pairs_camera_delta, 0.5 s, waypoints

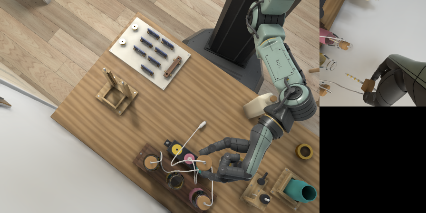R 119 142 686, -96 13 24, 6 96 -26, 18, tips 23 31 148, 22 81 150, 8 54 76, -13 51 68. Camera 1032, 0 -19 -98

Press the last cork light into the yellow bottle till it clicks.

position x=-58 y=+67 z=+45 rotation rx=-0.3 ry=-1.8 rz=-11.0 grip=-15 thumb thumb_x=+2 thumb_y=+40 thumb_z=-16 index index_x=+6 index_y=-41 index_z=-18 middle middle_x=+0 middle_y=-1 middle_z=+1 ring ring_x=+0 ring_y=-1 ring_z=+1
